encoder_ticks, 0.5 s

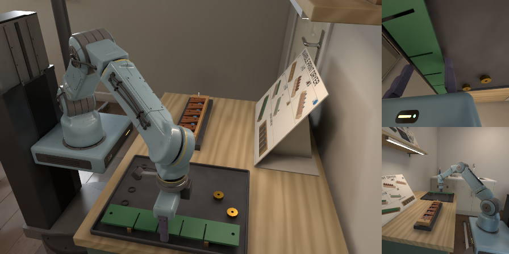R joints 45 45 9 74 -27 72 -56, 527 -399 35, 1 0 -100, 0 100 0, 68. Torso joints 354. Base. Camera 655 -872 575, -16 84 -53, 98 20 2
2563,2555,2145,2894,1746,2869,1410,68,354,0,0,2048

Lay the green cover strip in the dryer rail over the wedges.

2565,2560,2144,2888,1746,2871,1409,47,354,0,0,2048
